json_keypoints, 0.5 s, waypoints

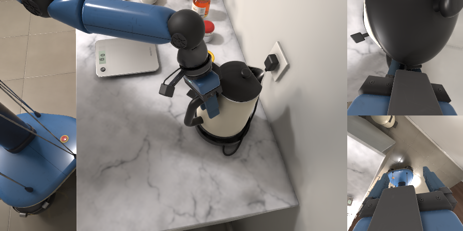R 685 -214 1143, 0 0 -100, 0 -100 0, 94. L 781 369 1088, 44 -4 -90, 80 -43 41, 29. Camera 861 62 1645, -23 38 -90, 82 57 3
{"right": {"points": [685.2, -213.5, 1263.0, 684.9, -156.7, 1142.9, 685.0, -270.7, 1143.1]}, "left": {"points": [728.1, 373.6, 1196.0, 800.1, 358.2, 1098.2, 761.2, 379.3, 1078.2]}}

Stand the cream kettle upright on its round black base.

{"right": {"points": [682.5, -215.8, 1264.2, 682.5, -158.9, 1144.2, 682.6, -272.9, 1144.2]}, "left": {"points": [727.5, 374.0, 1203.2, 794.9, 364.0, 1103.0, 767.9, 379.4, 1089.1]}}
